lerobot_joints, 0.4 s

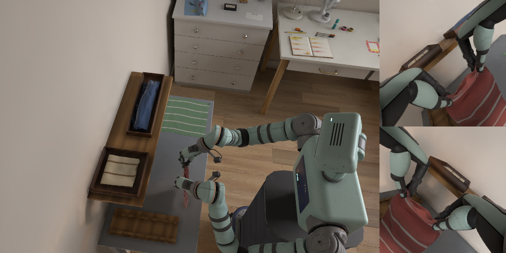R joints 54 15 -15 110 62 -120 76, 554 -57 1048, 16 23 -96, 97 15 20, 0, tips 14 34 106, 18 44 106, 2 39 106. L joints 57 16 -19 107 62 -116 76, 556 31 1049, 15 -24 -96, -96 19 -20, 0, tips 11 -31 105, 15 -43 106, 2 -40 106. Torso joints 246. Base. Camera 515 457 2111, 3 -55 -83, -99 -11 4
{"right_j1.pos": 54.0, "right_j2.pos": 15.0, "right_j3.pos": -14.6, "right_j4.pos": 109.7, "right_j5.pos": 61.9, "right_j6.pos": -120.2, "right_j7.pos": 75.7, "right_grip.pos": 0, "right_thumb_x.pos": 13.8, "right_thumb_y.pos": 34.0, "right_thumb_z.pos": 106.0, "right_index_x.pos": 18.3, "right_index_y.pos": 44.1, "right_index_z.pos": 106.1, "right_middle_x.pos": 1.8, "right_middle_y.pos": 39.3, "right_middle_z.pos": 106.3, "left_j1.pos": 56.8, "left_j2.pos": 16.3, "left_j3.pos": -18.9, "left_j4.pos": 107.1, "left_j5.pos": 62.4, "left_j6.pos": -115.6, "left_j7.pos": 76.2, "left_grip.pos": 0, "left_thumb_x.pos": 11.2, "left_thumb_y.pos": -31.4, "left_thumb_z.pos": 105.5, "left_index_x.pos": 15.3, "left_index_y.pos": -43.0, "left_index_z.pos": 105.5, "left_middle_x.pos": 1.8, "left_middle_y.pos": -39.6, "left_middle_z.pos": 105.9, "t1.pos": 245.8, "forward.pos": 0.0, "left.pos": 0.0, "turn_left.pos": 0.0}

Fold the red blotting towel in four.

{"right_j1.pos": 53.8, "right_j2.pos": 16.5, "right_j3.pos": -16.0, "right_j4.pos": 103.2, "right_j5.pos": 54.2, "right_j6.pos": -106.2, "right_j7.pos": 66.8, "right_grip.pos": 0, "right_thumb_x.pos": 14.4, "right_thumb_y.pos": 56.8, "right_thumb_z.pos": 97.5, "right_index_x.pos": 16.0, "right_index_y.pos": 28.8, "right_index_z.pos": 99.7, "right_middle_x.pos": 3.9, "right_middle_y.pos": 32.0, "right_middle_z.pos": 102.2, "left_j1.pos": 56.6, "left_j2.pos": 17.1, "left_j3.pos": -20.1, "left_j4.pos": 100.5, "left_j5.pos": 54.6, "left_j6.pos": -102.2, "left_j7.pos": 67.3, "left_grip.pos": 0, "left_thumb_x.pos": 14.7, "left_thumb_y.pos": -52.9, "left_thumb_z.pos": 96.9, "left_index_x.pos": 16.4, "left_index_y.pos": -28.9, "left_index_z.pos": 100.0, "left_middle_x.pos": 3.8, "left_middle_y.pos": -33.0, "left_middle_z.pos": 102.3, "t1.pos": 245.8, "forward.pos": 0.1, "left.pos": -0.2, "turn_left.pos": 0.0}
